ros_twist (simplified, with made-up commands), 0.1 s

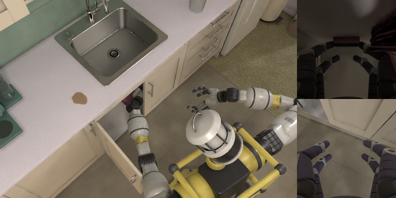R 640 -346 213, 54 41 -74, 61 -79 1, 125, tips 29 -75 235, 29 75 235, -29 75 235, -29 -75 234. L 1005 -180 57, 44 -78 -44, 87 49 1, 86, tips 29 55 234, 29 -56 234, -29 -40 231, -29 40 231. Camera 18 533 2141, 38 -27 -89, -54 -84 2

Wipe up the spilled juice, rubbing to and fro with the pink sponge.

right_twist: {linear: {x: 0.001, y: 0.001, z: 0.000}, angular: {x: 0.00, y: 0.00, z: 0.00}}
right_gripper: {position: 0.125}
right_thumb: {thumb_x: 0.000, thumb_y: 0.000, thumb_z: 0.000}
right_index: {index_x: 0.000, index_y: 0.000, index_z: 0.000}
right_middle: {middle_x: 0.000, middle_y: 0.000, middle_z: 0.000}
right_ring: {ring_x: 0.000, ring_y: 0.000, ring_z: 0.000}
left_twist: {linear: {x: 0.001, y: -0.002, z: 0.005}, angular: {x: -0.02, y: -0.08, z: -0.02}}
left_gripper: {position: 0.007}
left_thumb: {thumb_x: 0.000, thumb_y: -0.024, thumb_z: -0.005}
left_index: {index_x: 0.000, index_y: 0.000, index_z: 0.000}
left_middle: {middle_x: 0.000, middle_y: 0.000, middle_z: 0.000}
left_ring: {ring_x: 0.000, ring_y: -0.002, ring_z: 0.011}
